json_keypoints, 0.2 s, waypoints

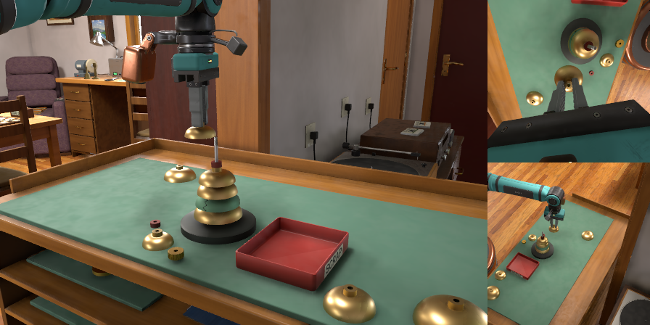R 778 95 201, -1 0 -100, -98 -22 1, 15. Camera 137 -337 341, 85 45 -28, 47 -89 -1
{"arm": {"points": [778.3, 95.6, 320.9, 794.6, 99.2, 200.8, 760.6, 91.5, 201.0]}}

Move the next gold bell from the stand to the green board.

{"arm": {"points": [795.7, 121.3, 263.0, 805.2, 123.8, 143.0, 785.7, 119.4, 143.0]}}
